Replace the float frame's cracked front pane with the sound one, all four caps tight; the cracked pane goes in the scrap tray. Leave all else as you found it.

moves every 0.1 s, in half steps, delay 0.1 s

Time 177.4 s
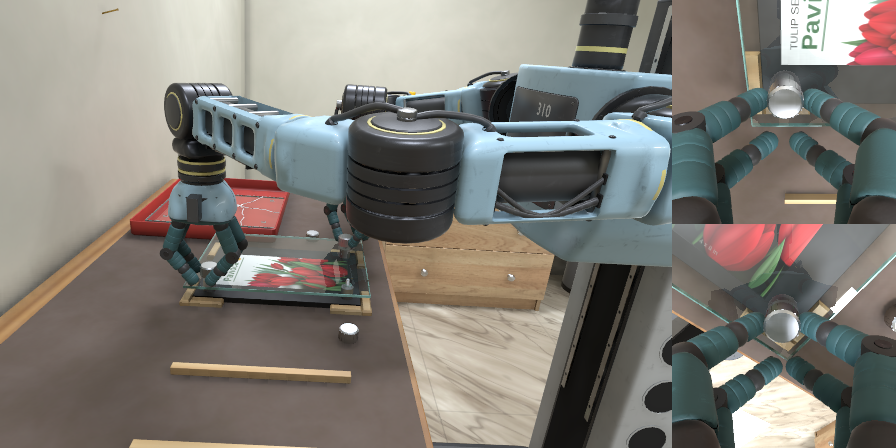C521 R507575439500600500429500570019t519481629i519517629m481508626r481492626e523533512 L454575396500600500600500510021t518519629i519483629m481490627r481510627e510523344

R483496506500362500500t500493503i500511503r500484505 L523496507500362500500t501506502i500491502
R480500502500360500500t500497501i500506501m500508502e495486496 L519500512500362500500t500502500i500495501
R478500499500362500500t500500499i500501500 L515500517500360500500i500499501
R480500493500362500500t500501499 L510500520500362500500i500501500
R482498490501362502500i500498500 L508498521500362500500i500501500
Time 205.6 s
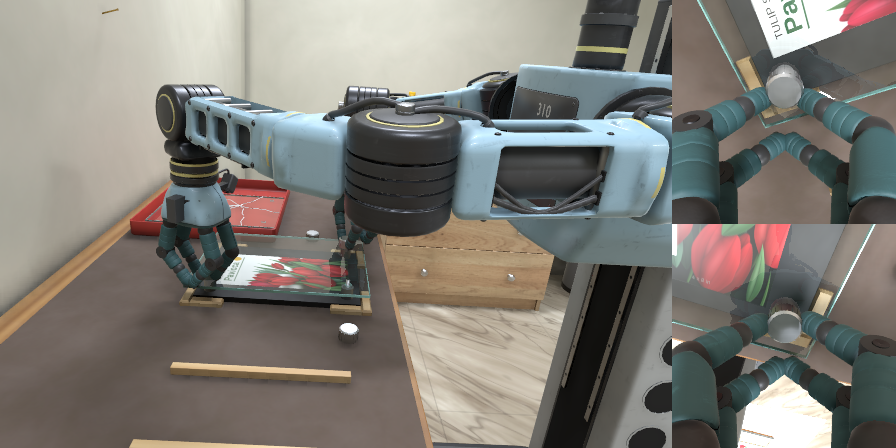C521 R508576437500600500467500595018t518483630i519518631m481505627r481494626e522534511 L451576395500600500593500464015t518515631i519485631m481496627r481506627e510522345

L504498502
hold
L503498501500500500500
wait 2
Rm500488493r500512493 Lm500512493r500488493
Rm500489493r500511493 L503498501m500511493r500489493
Lt501484493
Ri500474488r500511494
Rr500510494 Lm500510493r500490493
Rm500490494 Lr500490494
Rt501508497i500485494m500496497r500504497 L505498504t500491497i500514495m500504497r500496497
Rt500501500i500499500m500503500r500497500 L507496508500502500500t500499499i500501499m500497500r500503500
Rt500498500i500502500m500506500r500494500 L507496512t500502500i500498500m500494501r500506501
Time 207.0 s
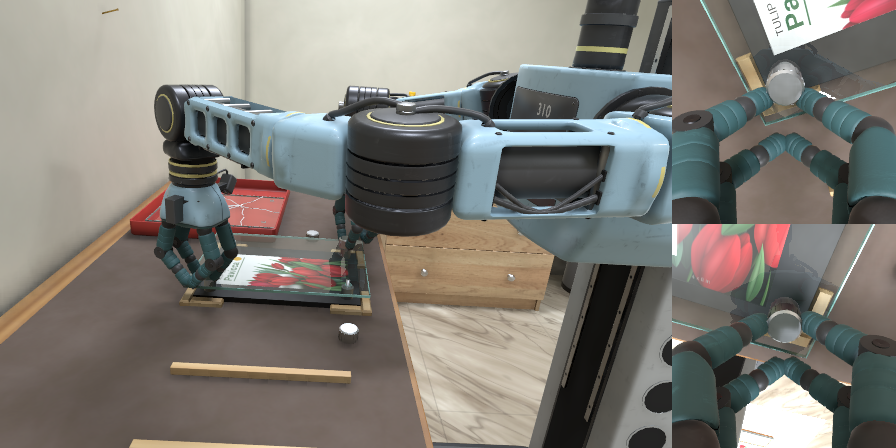C521 R508576437500600500467500595019t518483630i519518631m481506626r481494626e522534511 L451576395500600500594500465014t518515631i519485631m481495626r481507626e510522345

Rt500496500i500504500m500507501r500493501 Lt500504500i500496500m500492501r500507501
R503498501t500492500i500506499m500513502r500487502 Lt500509500i500492500m500486502r500512502
Rt500492501i500507500m500514504r500486504 Lt500509500i500491500m500485503r500513503
Rt501496501i500504500m500513504r500487504 L503500501500502500500t500508500m500487503r500512503
Rm500509503 Lt500502500i500496500m500491503r500508503
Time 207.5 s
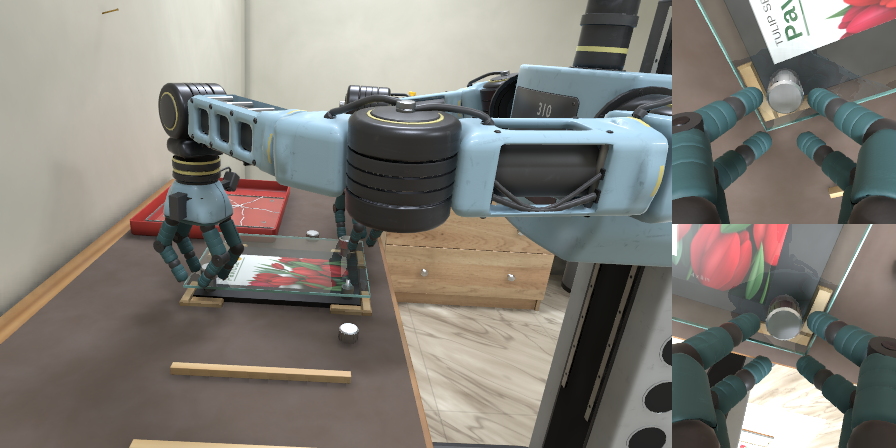C521 R508575437500600500468500595034t518475630i519525631m481520629r481480629e522534511 L452575396500600500593500464033t518526631i519476631m481480628r481520629e510522346

Rt501500500 Li500499500r500505502
Rr500497501
R502490499 L503490498
R502472499501498502500 L505470497500498500500
R498460504501484502500 L515458493500488500500
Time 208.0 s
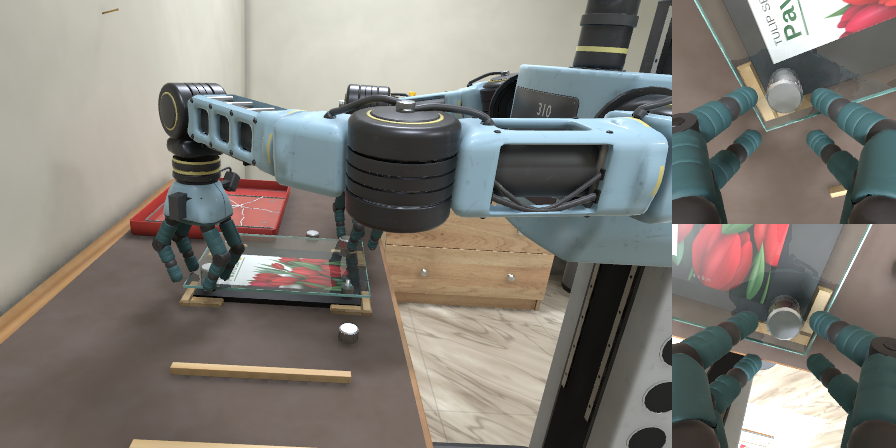C521 R508575437500600500468500595035t519474631i519526631m481526631r481474631e522534511 L452575396500600500593500463037t518526631i519474631m481474631r481526631e510522346

R488460512500458500500r500501500e499470510 L533460489500468500500r500499500
R479472520500430500500e504460519 L552472482500448500500
R473486525500408500500 L568486478500434500500
R470494527500394500500 L578494474502424499500
R466498530500388500500 L583500471502420499500
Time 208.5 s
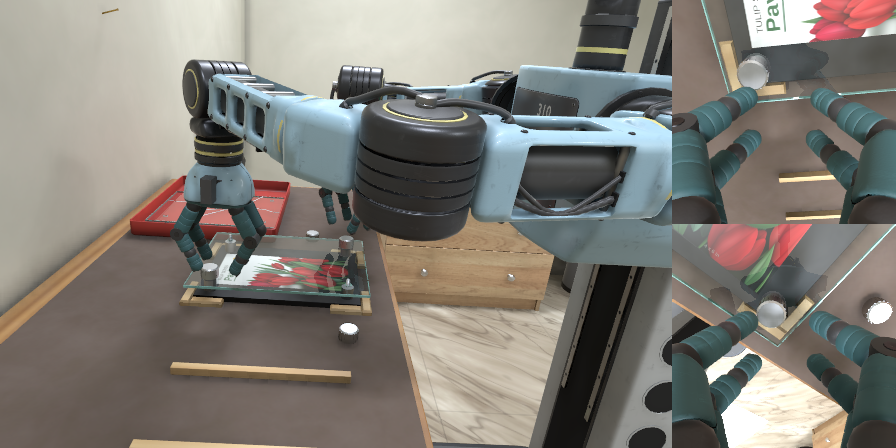C521 R504568441500600500430500571035t519474631i519526631m481526631r481474631e522527513 L461568393499600500600501495037t518526631i519474631m481474631r481526631e511520337

R466500530500388500500 L584500473502418499500
R467502531500388500500 L584502473501418497500
R467500531501388502500e511492514 L584502473501418497500
R467500531501386502500e510490513 L584502473501418497500
R467500531501386502500 L584500473499418498500
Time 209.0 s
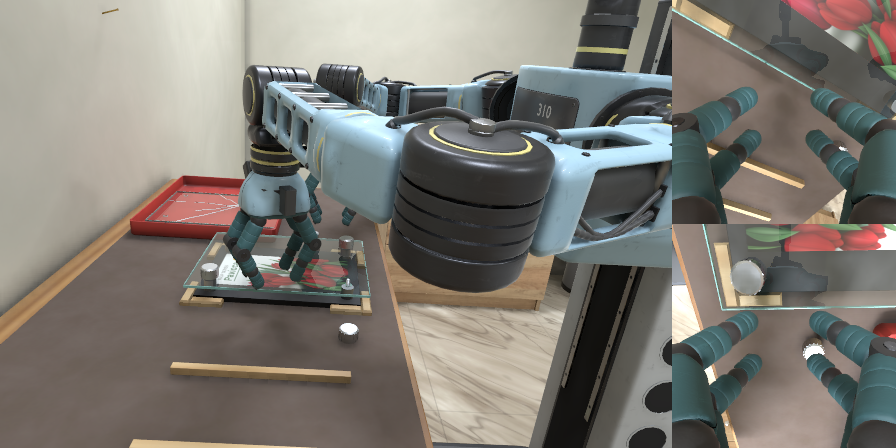C521 R496568448500600500400500493035t519474631i519526631m481526631r481474631e525527517 L479569387499600500584501555037t518526631i519474631m481474631r481526631e517521322

R467500531500386500500 L584500473499418498500
R467500531500388500500 L584502473501418497500
R466500530500388500500 L582502474501418497500
R468502528501392502500 L578502474501422497500
R472502526501402502500 L570502477499430498500
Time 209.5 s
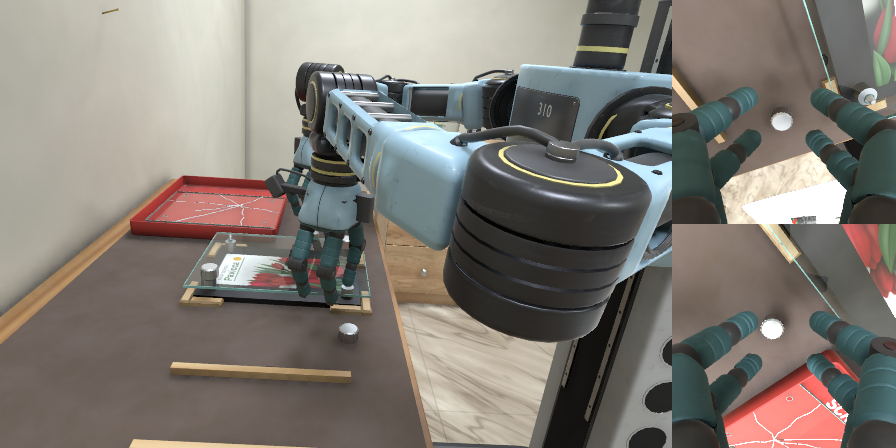C521 R489569454501600500442500419035t519474631i519526631m481526631r481474631e527526519 L498569382499600500536500593037t518526631i519474631m481474631r481526631e524522311

R478500522501420502500 L560502480499442498500
R484500516500440500500 L546500487499456498500
R490498511500462500500e501494502 L530500491501472497500
R496500505500480500500e500494500 L516500495501486497500
hold
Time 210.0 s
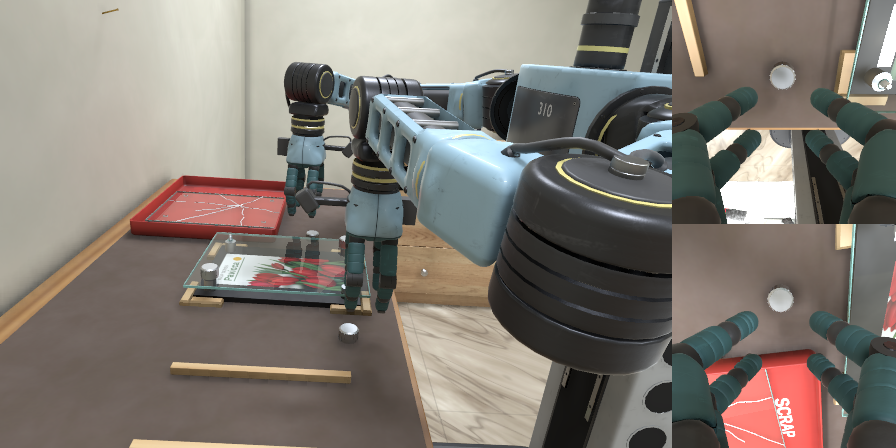C521 R484569459500600500489500401035t519474631i519526631m481526631r481474631e528525520 L508569378500600500500500600037t518526631i519474631m481474631r481526631e530523306

L502500499500498500500
hold
hold
R503514501501500502500 L503516501
R501530502r500501500 L503532501i500502500m500501500r500499500
R502542503m500499500r500501500 L502544499t500499500i500501500r500500501
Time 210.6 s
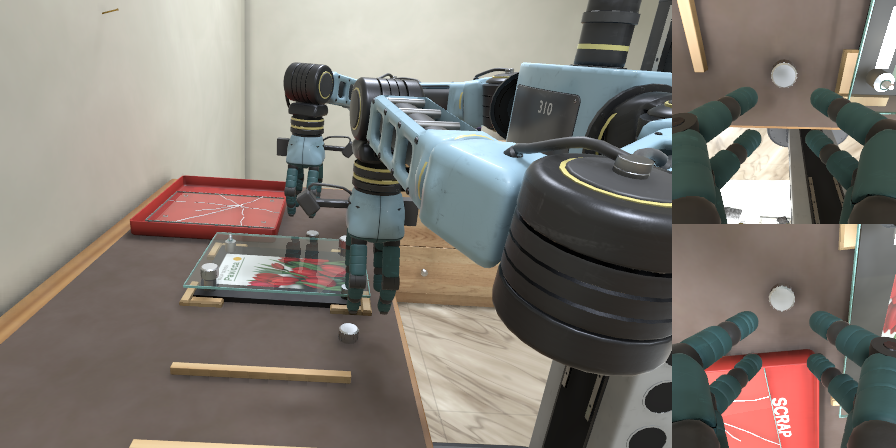C521 R484570459500600500490500400035t519474631i519526631m481526631r481474631e528525520 L508570378500600500498500600037t518526631i519474631m481474631r481526631e530523305

R501544502r500501500 L502544499r500500501
R503542501r500499500 L502540499r500501500
R503536501 L503536501r500500499
R503530501r500499500 L502530499
R503526501 L502526499
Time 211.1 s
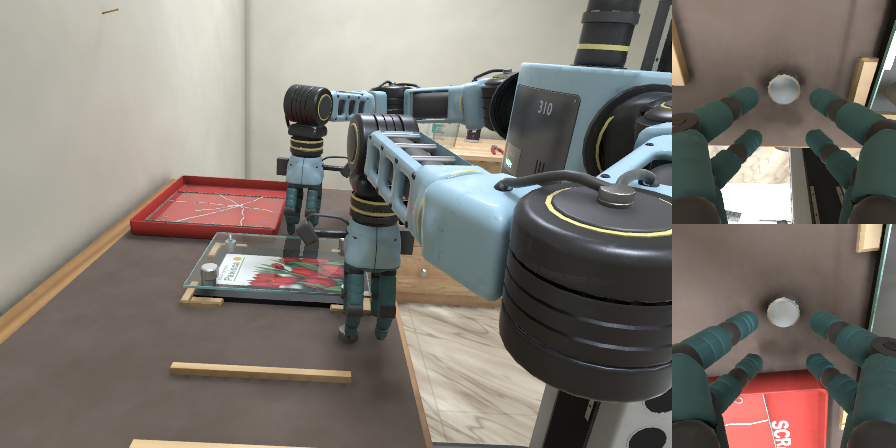C521 R484579459500600500491500400035t519474631i519526631m481526631r481474631e529528520 L508579378500600500498500600035t518526631i519475631m481475631r481526631e531527305

R502516499 L502516499
hold
hold
hold
Rt500511500i500489500m500489500r500511500 Lt500489500i500511500m500511500r500489500
Rt500503500i500496499m500496499r500505499 Lt500497499i500505499m500504499r500496499
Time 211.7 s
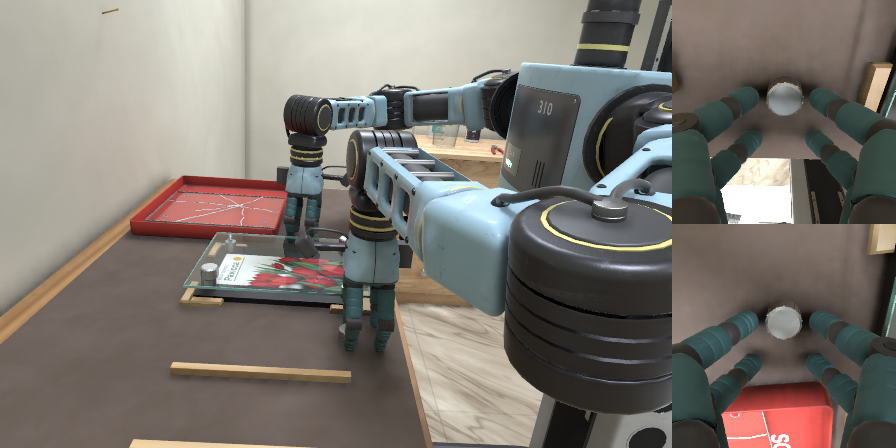C521 R484583459500600500490500400035t519474631i519526631m481525631r481474631e530530520 L509583378500600500498500600035t518525631i519475631m481475631r481525631e531528305

Rt500503500i500497500m500497500r500504500 Lt500497500i500504500m500503500r500497500
Rt500504500i500496500m500496500r500505500 Lt500498500i500502500m500504500r500496500
Rt500504501i500497501m500497501r500504501 L501500502t500501501i500499501m500503501r500497501
Rt500504500i500496500m500496500r500504500 Li500499500m500504500
Rt500501500i500499500m500499500r500501500 Lt500499500i500501500m500501500
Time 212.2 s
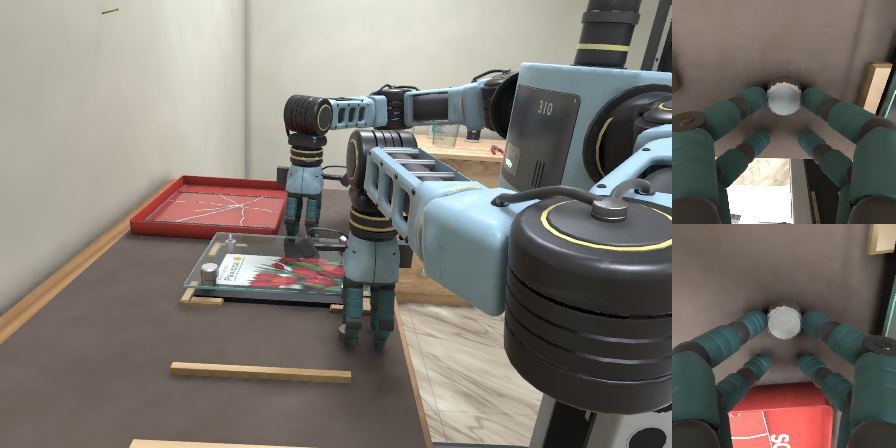C521 R484583459500600500491500400022t519481631i519520631m481518631r481482631e530530520 L508583378500600500498500600023t518520631i519480631m481482631r481518631e531528305

Rt500506498i500491497m500493498r500508497 Lt500493498i500510497m500507497r500493497
Rt500511496i500483494m500486495r500515494 Lt500488496i500517494m500514494r500486494
Rt500513495i500479492m500483493r500518492 Lt500499500i500502500m500501500r500498500
Ri500480492r500513494 Lt500495499i500508498m500504499r500495499
Rt500514495i500479492m500491496r500509496 Lt500490496i500515494m500507497r500492497
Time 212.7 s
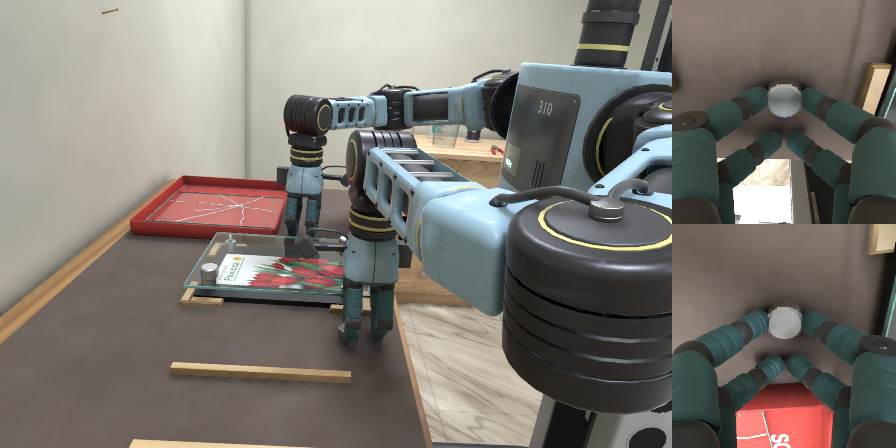C521 R484583459500600500490500400019t519483631i519518631m481507628r481494627e530530520 L508583378500600500498500600019t518518631i519482631m481491628r481509628e531528305

Lt500487495i500519492m500513494r500487494
Ri500479491 Lt500487495i500520492m500512495r500488495
hold
hold
L502498499
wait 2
R503478501 L502480499
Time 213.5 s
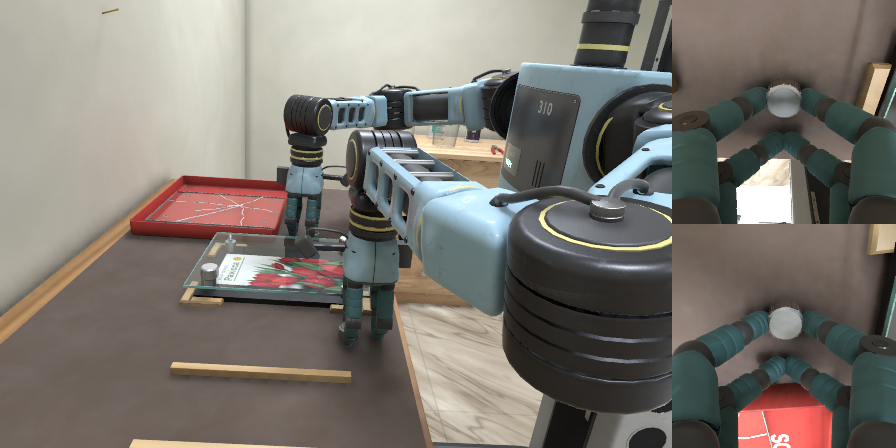C521 R484583459500600500490500400018t519484631i519518631m481507628r481495627e530530520 L508583378500600500498500600018t518517630i519483631m481494627r481506628e531528305

R502458499 L502458499
R502438499 L502438499
R501430497500496500500 L501430502498496501500
R493436492500482500500 L500436507498476501500
R484450484500462500500e476474479 L498452515500452500500
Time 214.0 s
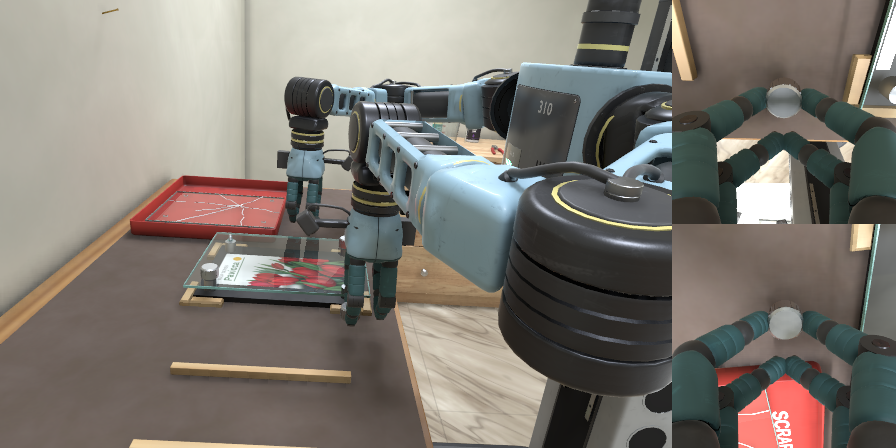C521 R484574459500600500491500400018t519484631i519518631m481507628r481495627e529527520 L508574378500600500497500600018t518517630i519483631m481494627r481506628e531525305

R476470475500444500500 L493470523502426499500e479486520
R470484469500430500500 L490486527502408499500e476488526
R468494466500424500500 L490494529500398500500
R466496467501420502500 L490498529500396500500
R466496467501420502500 L490496529500396500500
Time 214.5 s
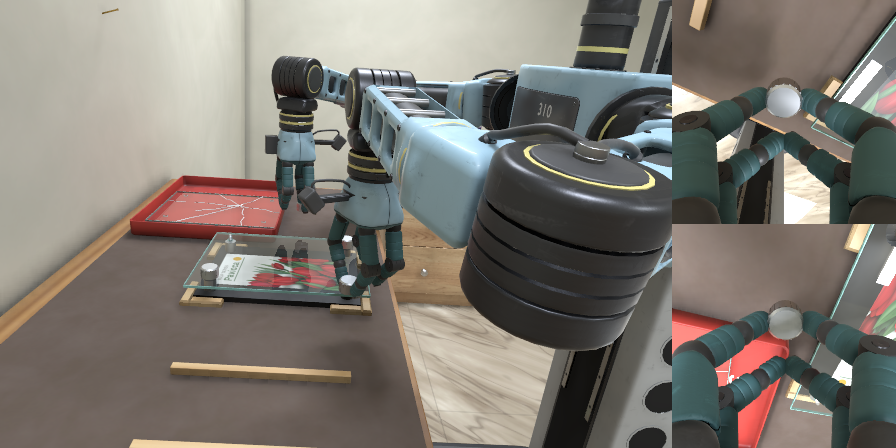C521 R478567454500600500533500405018t519484631i519518631m481507628r481495627e523523515 L507567383500600500445500584018t518517630i519483631m481494627r481506628e526522310

R468496466501420502500 L490496529501396502500
R468496466500422500500 L491496531501394502500
R468496466500422500500 L491496531501394502500
R466496467501420502500 L491496531500396500500
R466496467499420503500 L490496529502396499500
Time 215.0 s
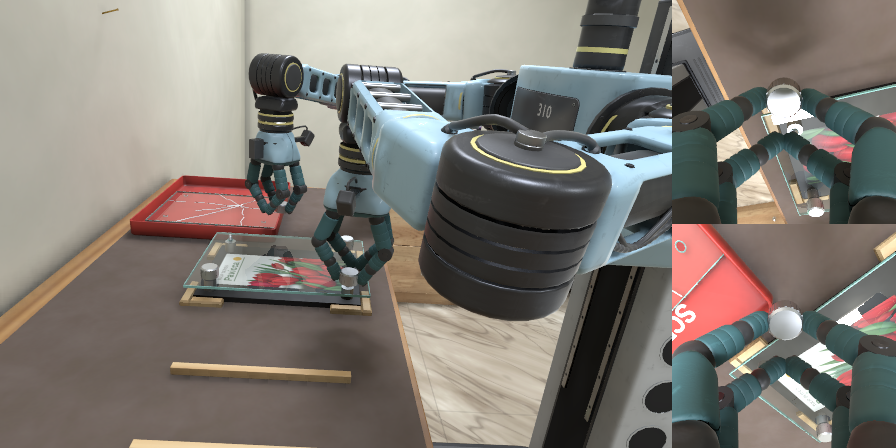C521 R470566446500600500581500442018t519484631i519518631m481507628r481495627e517523505 L504567390500600500402500518018t518517630i519483631m481494627r481506628e521522316

R466498467499420503500 L490498529503396501500
R468498466500422500500e478486452 L490498529501394502500
R468496466500420500500 L490496529500394500500e484492528
R468494466501422502500 L491496528500396500500
R469494467499426503500 L491496528501402502500
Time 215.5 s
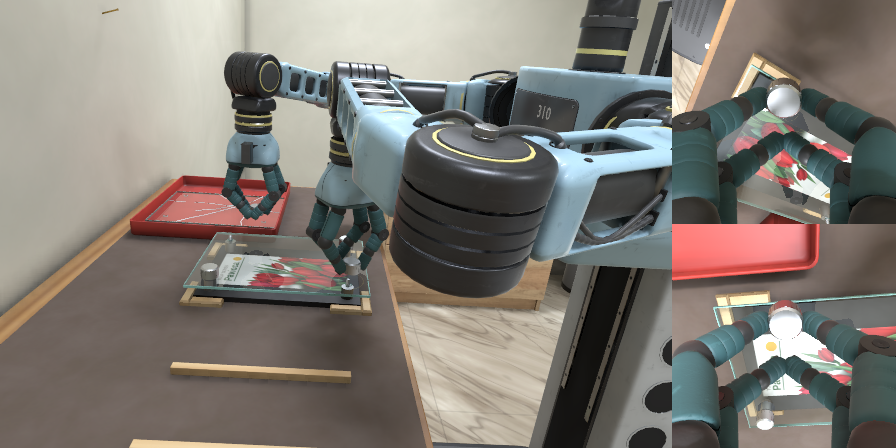C521 R462566438501600500600499500018t519484631i519518631m481507628r481495627e512521495 L501566396500600500419500441018t518517630i519483631m481494627r481506628e517522323

R474496472499432503500 L494498525501412502500
R478498478498446501500 L495498519503430501500
R484498484500462500500 L497498514502450499500
R492498491501480502500 L498498508500472500500
L500498504500488500500
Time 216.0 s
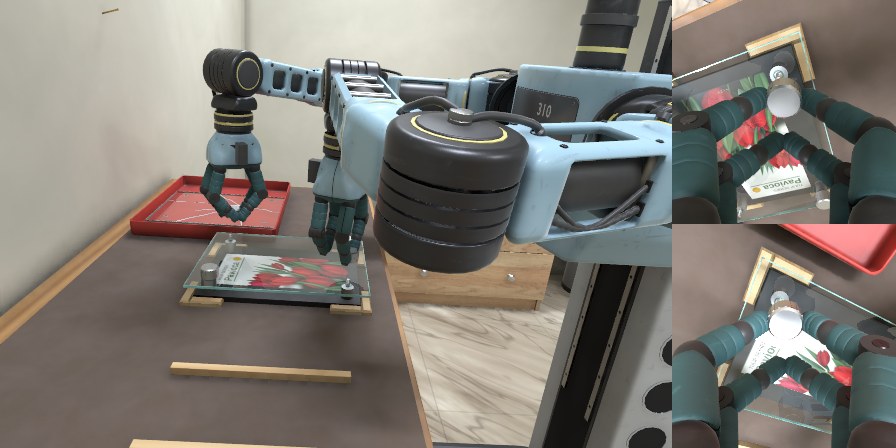C521 R456565432500600500589500546018t519484631i519518631m481507628r481495627e510519486 L499566401500600500469500405018t518517630i519483631m481494627r481506628e515521327

hold
hold
hold
hold
Rt500512496i500478491
R503500501 L503500501
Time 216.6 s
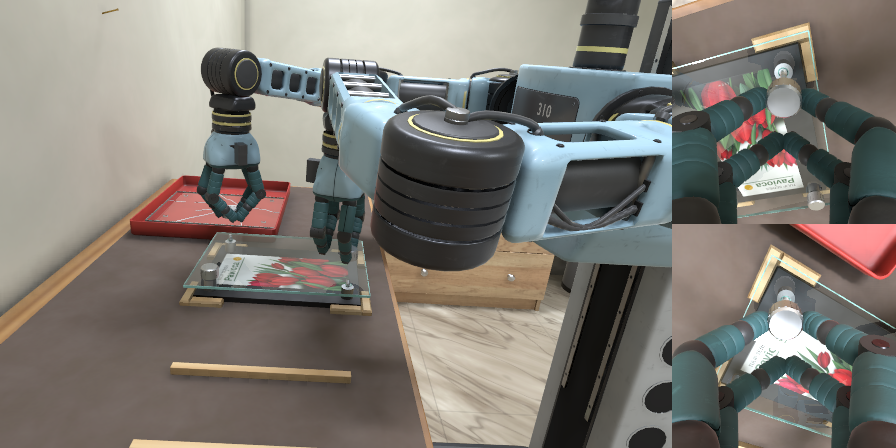C521 R456565432499600501587500549018t519484631i519518631m481507628r481495627e510519486 L499566402500600500474500403018t518517630i519483631m481494627r481506628e515520328

hold
hold
hold
R503516501500498500500 L502518499
R503534501500496500500 L503536501
R503540501 L503542498t500489496i500520491
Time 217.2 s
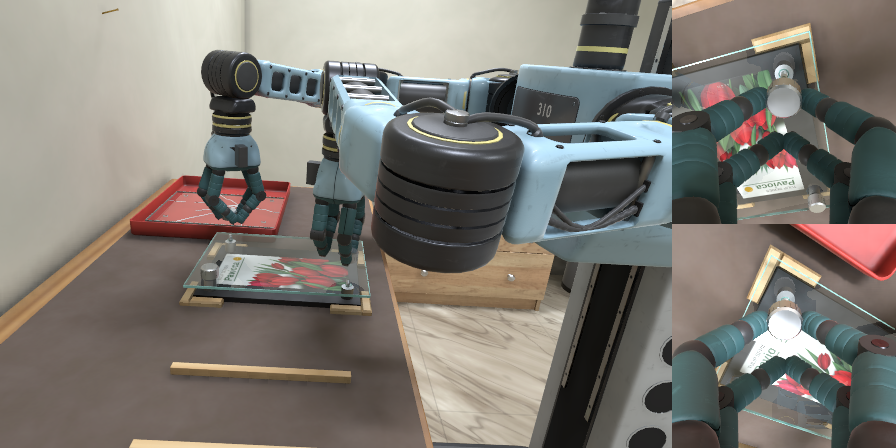C521 R456567432499600501587500549018t519483631i519518631m481507628r481495627e510519486 L499567402500600500474500403018t518517630i519483631m481494627r481506628e515521328

R503534501 L502534499
R502524499 L502526499
R502518499 L503520501
R502516499 L503516501
R503514501 L503514501
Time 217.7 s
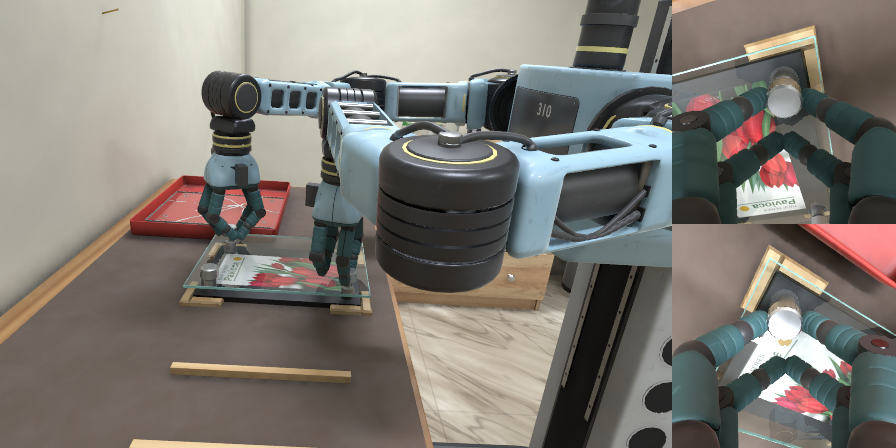C521 R456574432499600501586500550018t519483631i519518631m481507628r481495627e510523486 L499574402500600500474500403017t518517630i519483630m481494627r481506628e515524327

hold
R502510499499508498500 L500506500500508500500
R493508497497546499500 L504506507500548500500
R484502496498592501500 L507506512498592501500
R478502499498624501500 L514506515498624501500
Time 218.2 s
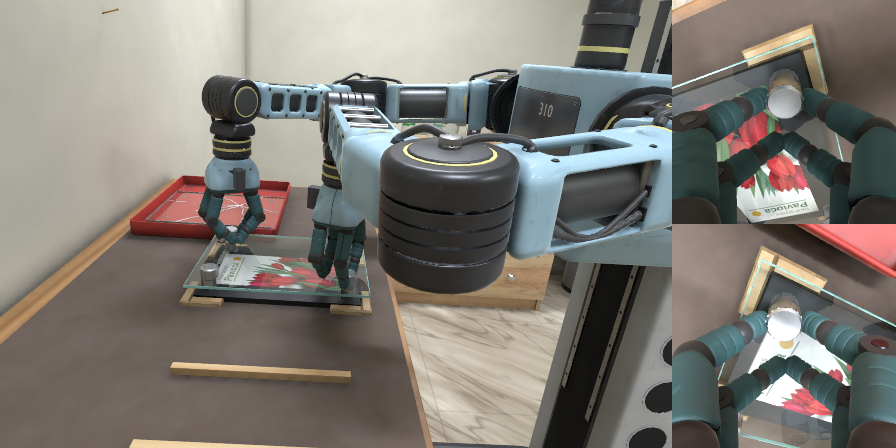C521 R456575432500600500593500537018t519484631i519517631m481507628r481495627e510524485 L500575403500600500459500409017t518517630i519484630m481494627r481506628e515525328

R478502502500636500500e496498477 L515504514498636501500
R478502506500640500500 L520504509500640500500
R478502511498640501500 L520504507500640500500
R481502516499640503500 L522504501500640500500
R484502519499640503500 L522504498500640500500
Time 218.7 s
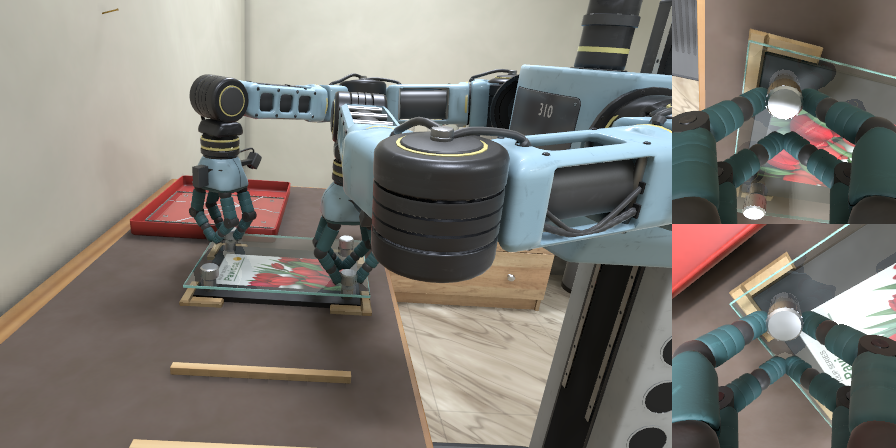C521 R451575432500600500579500439018t519484631i519518631m481507628r481495627e509524481 L503576405500600500401500488017t518517630i519484630m481494627r481506628e514524330

R490502522500640500500 L521504492500640500500
R494502525498640501500e500500512 L519504489500640500500
R498502524498640501500 L517504485500640500500
R503502524500638500500 L513504483500640500500
R509502523500638500500 L509504480499640498500e508490481
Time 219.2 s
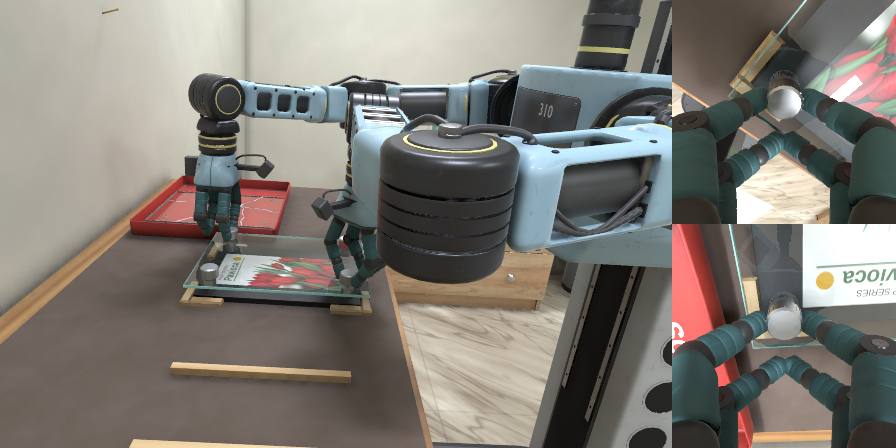C521 R449575437499600500484500401018t519483631i519517631m481507628r481495627e510525483 L508576403499600500442500581017t518517630i519483630m481494627r481506628e515523328

R512502521500640500500 L504504479499640498500
R517502517501640502500 L501504478499640498500
R520502514498640501500 L497504479500640500500
R522502510500640500500e508514521 L490504480500640500500
R524502504500640500500e506510517 L487504482499640498500
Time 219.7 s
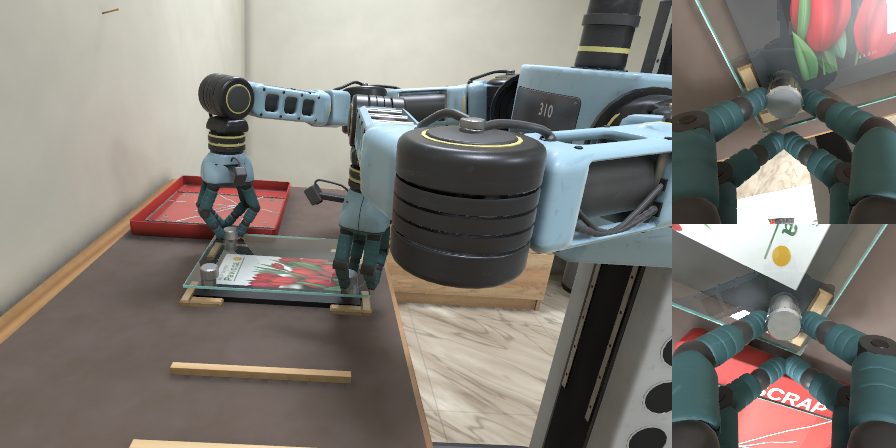C521 R452575441499600500406499466018t519483631i519517631m481507628r481495627e511528489 L508576399499600500543500590017t518517630i519483630m481494627r481506628e517522323

R523502500500640500500e505510513 L485504486497640499500
R522502494498640501500e505516509 L482504490497640499500
R522502489498640501500e502512503 L480504493498638501500
R519502484500640500500 L478504499499638498500
R515502482500640500500 L479504503499640498500
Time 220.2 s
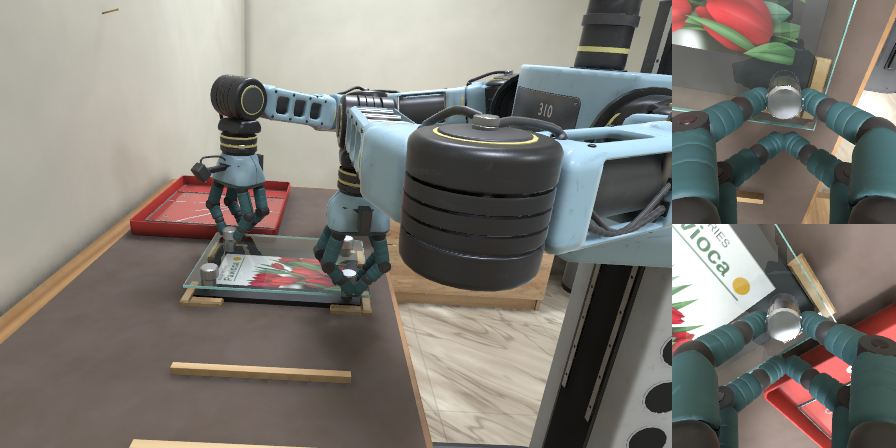C521 R457575440499600500425499566018t519483631i519517631m481507628r481495627e512530492 L504576396499600500600501506017t518517630i519483630m481494627r481506628e518521321

R509502480500640500500 L479504508497640499500
R505502478500640500500 L484504512498640501500
R501502478500632500500 L486504515498632501500
R498502485500592500500 L493504511500592500500
R500502493500548500500 L497504507500548500500
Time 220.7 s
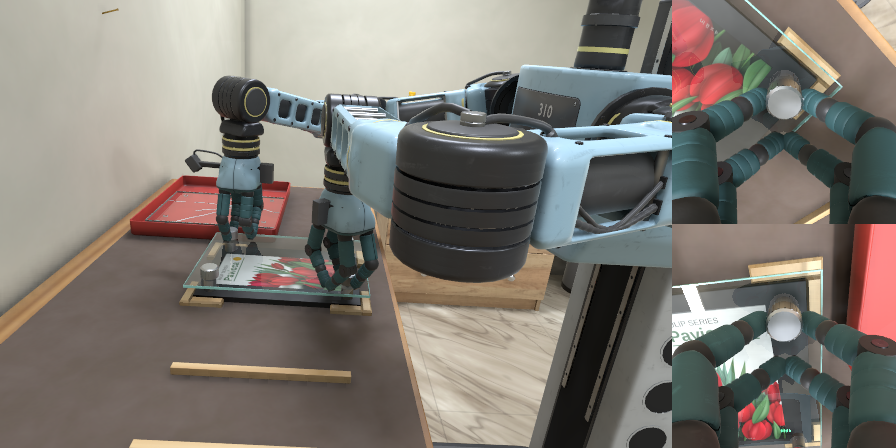C521 R459575435499600501518500598018t519483631i519517631m481507628r481495627e512534488 L500576398500600500556500417017t518517630i519484630m481494627r481506628e517521323

hold
hold
R500502500
hold
hold
R500500500 L500500500500500500500
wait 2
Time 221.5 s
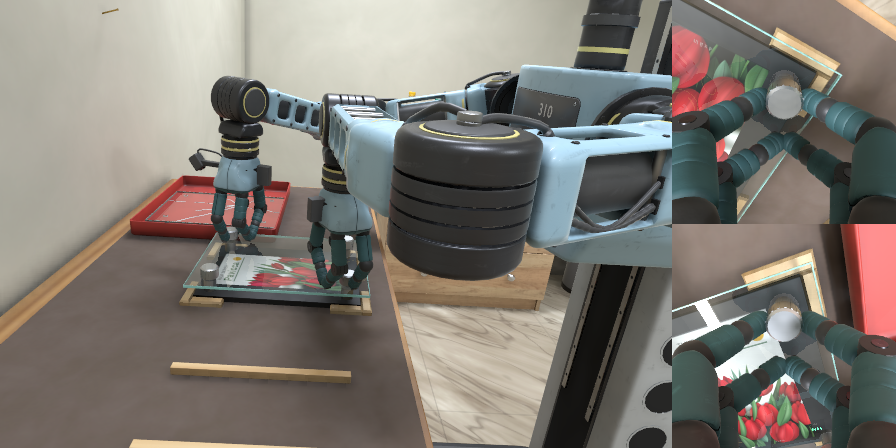C521 R458575435499600501530500595018t519483631i519517631m481507628r481495627e512534487 L500576399500600500545500411017t518517630i519484630m481494627r481506628e516521324

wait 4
Rm500492496 Lr500491496
Ri500481492r500507496 Lt500489497i500518493m500508496r500492496
Rt500506498i500490497m500497498r500503498 Lt500495499i500509497m500503498r500497498
Rt500499500i500501500m500502500r500498500 L502504499t500501500i500499500m500498500r500502500
R501502502t500497500i500502500m500504500r500496500 L502504499498500501500t500502500i500498500m500496500r500504500
Rt500496500i500504500m500506501r500494501 Lt500504500i500496500m500494500r500506500
Rt500492500i500508500m500512502r500487502 Lt500508500i500493500m500487501r500513501
Rt500492500i500507500m500512503r500486503 Lt500509501i500491501m500487503r500514503
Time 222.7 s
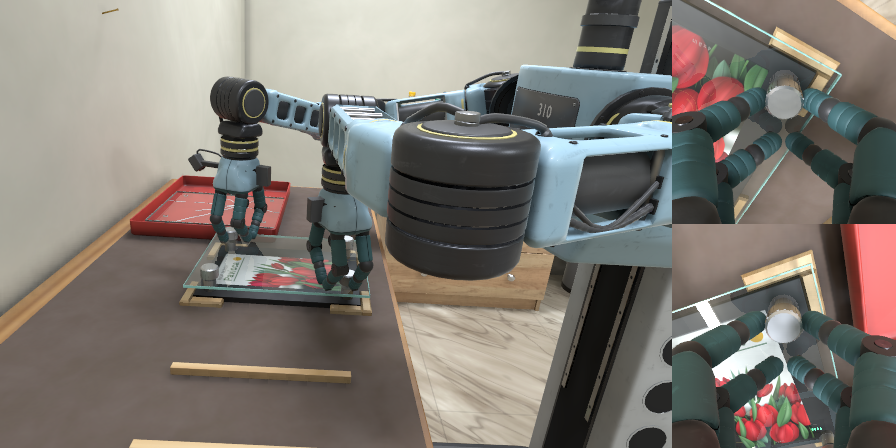C521 R458576435499600501530500595024t519480631i519521631m481511628r481491627e512534487 L499576399500600500545500411022t518519630i519481630m481490628r481510628e516521324

Rt500493500i500503500m500511502r500488503 Lt500510501i500490501m500488503r500512503
Rt500495500m500507502r500492502 Lt500508501i500491501
R502500499r500495501 Li500492501r500504501
Rt499500500 Lt500502501i500496501r500501500
R502496503500470500500t500502500 L504500495501470502500t500495499i500508499m500506499r500493498
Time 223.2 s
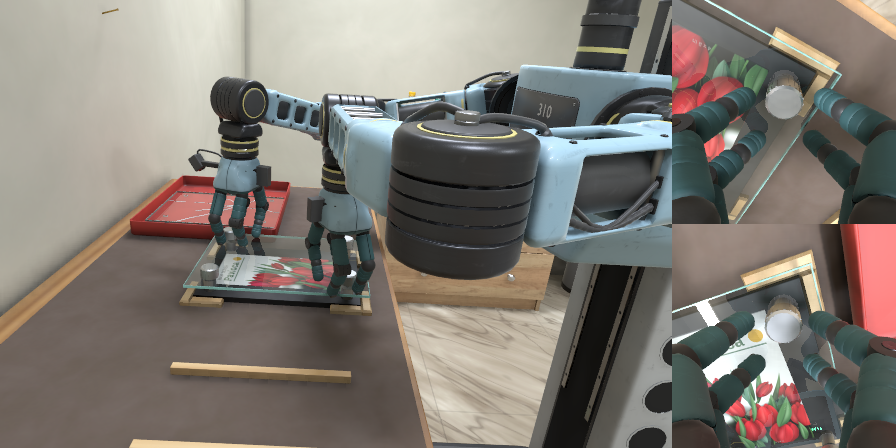C521 R458576435499600501530500595037t519472631i519525631m481523631r481477631e512535487 L500576399500600500545500411041t518529631i519472630m481478630r481524631e516521324

R503494512500424500500t500503500m500501500 L508496490501424502500t500489498i500517496m500514496r500485495
R501492521500386500500t500505499i500492498m500493498r500507499 L513494487501384502500t500486497i500522494m500519494r500481494
R498494524500368500500t500509497i500484495m500485495r500515496 L519494489500368500500t500488497i500518495m500514495
R495496522500364500500t500501500i500501500m500501500r500499500 L523496491500364500500t500505502i500492503m500488504r500512504
R491498520502362499500r500495501e498480508 L524498493500362500500t501507502i500490503m500483505r500517505
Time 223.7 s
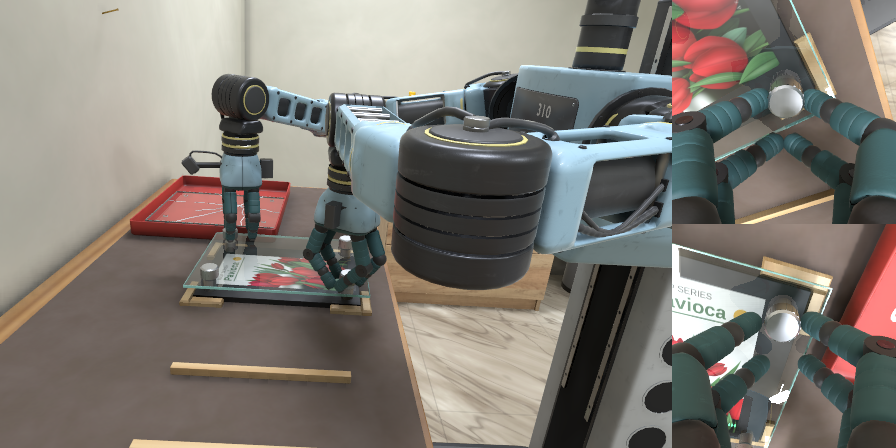C521 R458575438499600500463500593022t519479630i519517629m481516629r481484629e512533490 L502575397500600500591500459020t518519629i519483629m481493626r481507626e517521322

R488498514502362499500i500509502e497478502 L524498497500360500500i500489503
R484498512502362499500i500504501e496478498 L523500503500360500500t500503501i500495501
R482498509500362500500 L522500510500362500500t500499500i500499499
R480500505500362500500 L520500514500362500500t500499500i500502499
R480500498500362500500 L516498516501362502500e494502513
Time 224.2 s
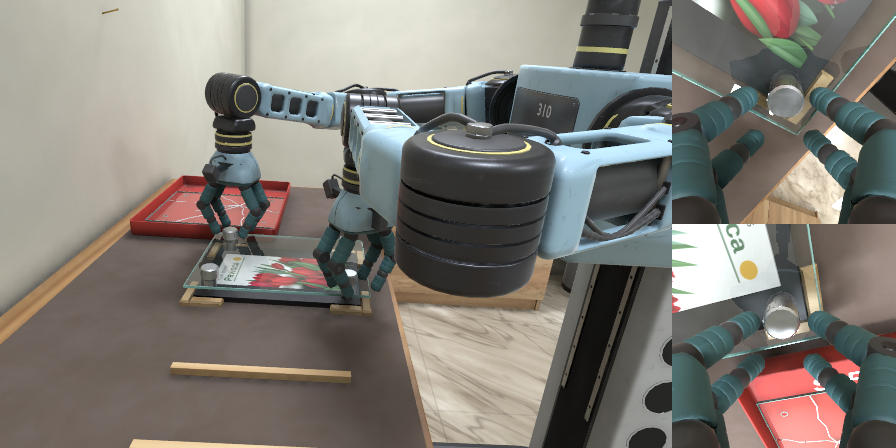C521 R454575441500600500401500513033t519476631i519525631m481524631r481476631e512529491 L506575397500600499580500561035t519525631i519474631m481476631r481524631e518522322

R483498494500360500500 L513498518501362502500i500501500e492496514
R484498489500360500500 L508498521501362502500
R485498486500362500500 L504500523502362499500
R488498484501362502500 L499500522502362499500
R493498481501362502500e491486473 L496500521500362500500
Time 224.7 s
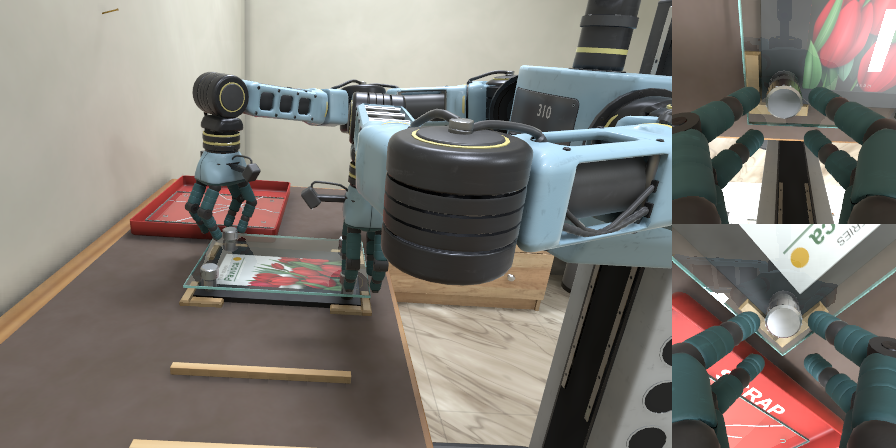C521 R450575439500600500441500419033t519476631i519525631m481524631r481476631e510527486 L508575401500600500485500599033t519525631i519475631m481476631r481524631e516522325

R498498478501362502500e493486476 L491498520501362502500
R503498477502362499500e496486477 L487498517501362502500
R507500480500362500500 L484500512501362502500
R511500479500362500500 L481500507500362500500
R515498482500362500500 L480500502500362500500
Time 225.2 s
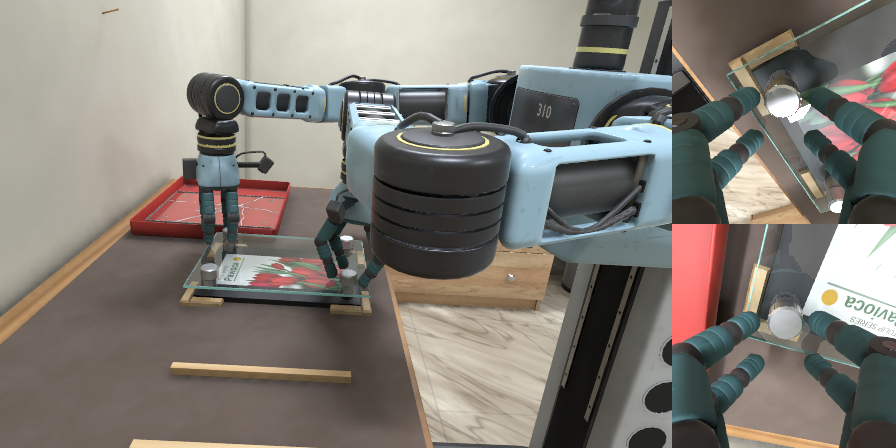C521 R449575434500600500542500409033t519476631i519525631m481524631r481476631e509524482 L505575405499600500406500535033t519525631i519475631m481476631r481524631e514523329

R520498486501362502500 L481500500500362500500
R522498489501362502500 L483500494501362502500
R522500494500362500500t500501500i500499500m500499500r500501500e503496512 L482498490501362502500t500499500i500501500m500501500r500499500
R522500498502362499500t500505500i500495500m500496500r500504500e503494512 L485498486501362502500t500495500i500505500m500505500r500495500
R524500504502362499500e504496519 L487498482500362500500
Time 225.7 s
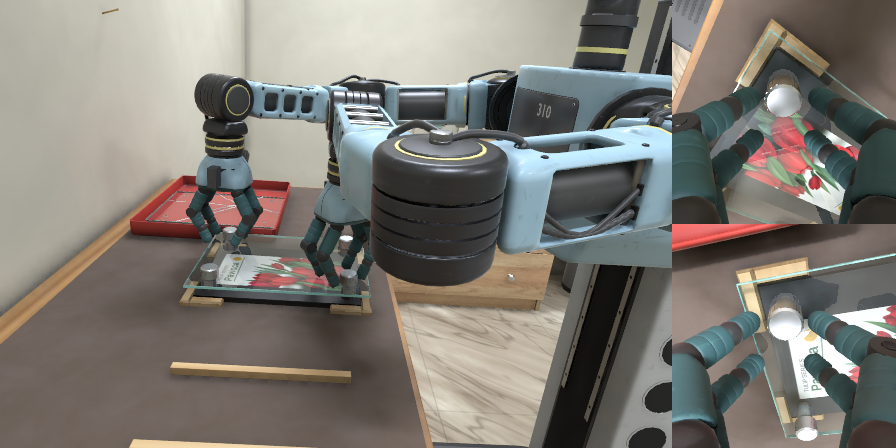C521 R453575432499600500600501493032t519476631i519524631m481524631r481476631e510525483 L501575404500600500424499435032t519524631i519476631m481476631r481524631e514524330

R521498504502392499500t500505500i500495500m500496500r500504500e504500514 L492500486500392500500t500495500i500505500r500495500
R514498503500438500500t500504500i500495500m500496500r500504500e501498509 L498500492500438500500t500495500i500505500m500504500r500495500
R500498500500506500500t500501500i500498500m500498500r500502500 L503500501500506500500t500497499i500505499m500504499r500496499
R491498496500570500500t500506498i500491497m500491497r500508497 L508500509500570500500t500493497i500511496m500511496r500489496
R484498496500614500500t500511496i500484494m500485494r500515494 L512498516500614500500t500489495i500518493m500517493r500484493
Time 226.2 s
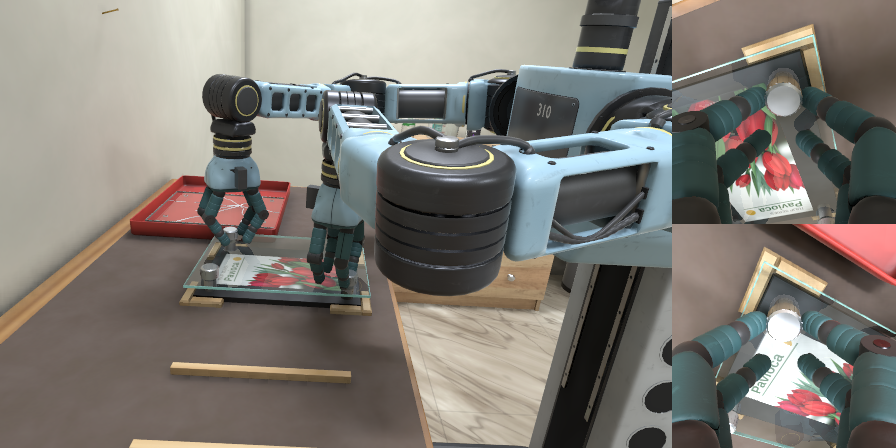C521 R456575432499600500591500542022t519481631i519519631m481518631r481482631e510524486 L499575402500600500465500406021t519518631i519481631m481483631r481517631e515525328

R480500498498634501500t500512495i500481492m500483493r500517493 L516498516500632500500t500488495i500519492m500516493r500484493
R480498502498638501500t500512496i500479492m500487495r500514495 L520498514500638500500t500488496i500520492m500512495
R483498506498638501500r500508497e498500485 L522498510500638500500m500507497r500493497
R484498512500638500500r500506498e496494486 L524498504500638500500
R486498515500638500500 L525498499500638500500
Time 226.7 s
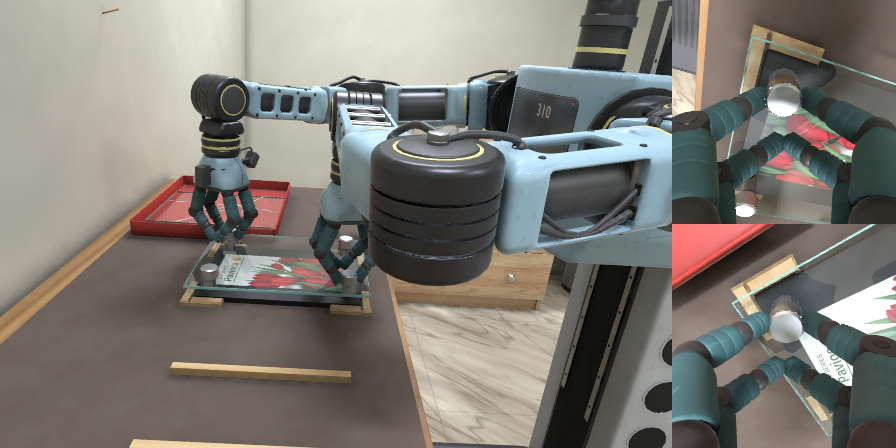C521 R451575432500600500583500445019t519484630i519519631m481506626r481494626e510525482 L503575405500600500402500480018t519517630i519483631m481494626r481506626e514525330

R490498518501638502500 L522498494500638500500
R493498520501638502500 L522498489498638501500e503488486
R497498523500638500500t500510497i500480492m500495498r500505498 L520498486498638501500
R502498522498638501500t500509497i500481493m500496498r500504498 L515498482498638501500
R506498522498638501500i500482493m500497499r500503499 L511498479499638498500
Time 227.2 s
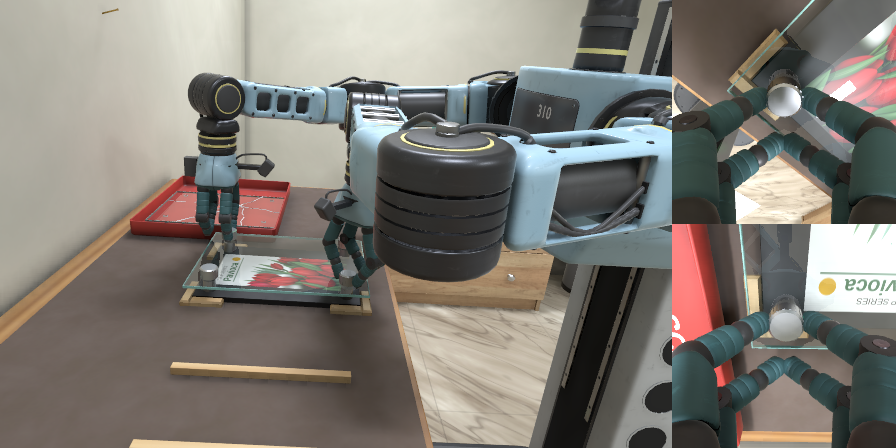C521 R449575436500600500492500400019t519484630i519519631m481506627r481494627e510525483 L507575404499600500436500576018t519517630i519483631m481494626r481506626e514523328

R511498522500638500500t500508497i500483494m500498499r500502499e505506520 L507498477499638498500
R514498520500638500500i500484494e505506520 L503498477500638500500
R516498516500638500500t500507498i500485495m500499500r500501500e506504522 L497498479500638500500
R520498514500638500500 L492498479498638501500
R522498510500638500500t500509497i500484494m500498499r500502499 L489498481498638501500
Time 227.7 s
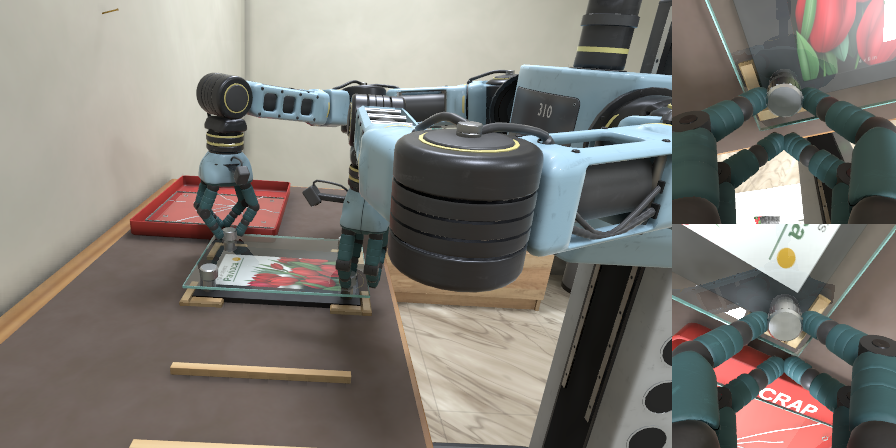C521 R452575440500600500409500458019t519483631i519518631m481507627r481493627e511527488 L508575399500600500536500593018t519517630i519483630m481494626r481506626e517522324

R524498504500640500500t500508497i500485494 L485498486498638501500
R523498500498640501500t500508498i500487495m500499500r500501500 L482498490500638500500
R521498497498640501500t500507498i500488495m500501500r500499500e504514507 L480498493500638500500
R520498490498638501500e501508502 L479498496500638500500
R518498487500638500500i500488496 L479498501498640501500
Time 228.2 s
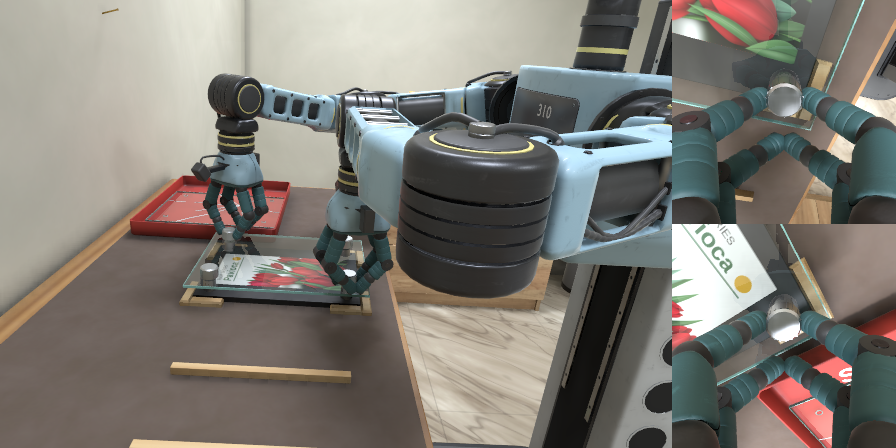C521 R456575440500600500420500560020t519482631i519518631m481508628r481493628e512531491 L504575396500600500599500514018t519517630i519483630m481494626r481506626e518522321

R513498483500638500500i500489496 L481498507500640500500
R509498480500638500500t499509497i500486495m500497499r500503499 L483498510500638500500
R507498480500638500500t499510496i500485494m500496498r500504498 L486498515500638500500i500518493m500506498r500494498
R504498484500610500500t500505498i500493497m500498499r500502499 L491498512501608502500t500494498i500509497m500503499r500497499
R504498491501564502500t501500500i500501500m500501500r500499500 L496496509501562502500t500501500i500500499m500499500r500501500
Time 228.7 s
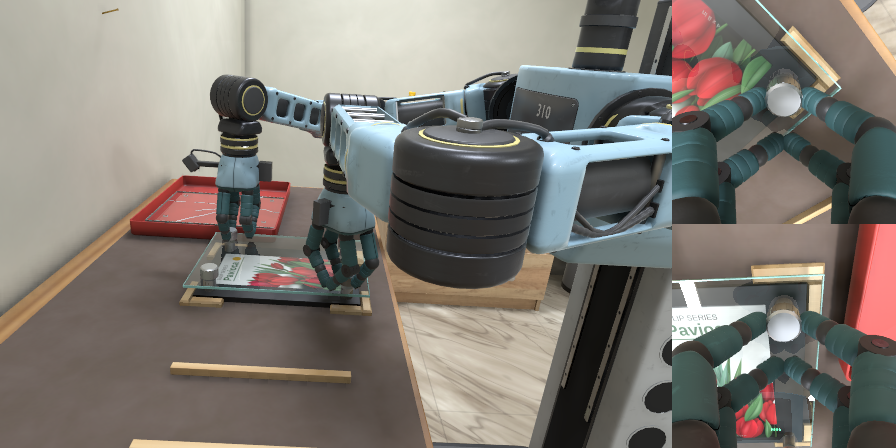C521 R458575436500600500513500599019t518482631i519518631m481507627r481493627e512534489 L500576398500600500560500420018t519517630i519483631m481494627r481506627e517521323

Rt501497500i500503500m500504501r500496501 L502496503501524502500t500503500i500498500m500498500r500502500
Rt500495500i500504500m500506501r500494501 L503498501t500505500i500496500m500496500r500504500
Rt500494500i500506500m500511502r500489502 Lt500506500i500494500m500490502r500510502
Rt500495500i500504500m500512502r500488502 Lt500504500i500494500m500487503r500513503
Rt500498500m500510502r500489502 Li500497500m500488503r500512503
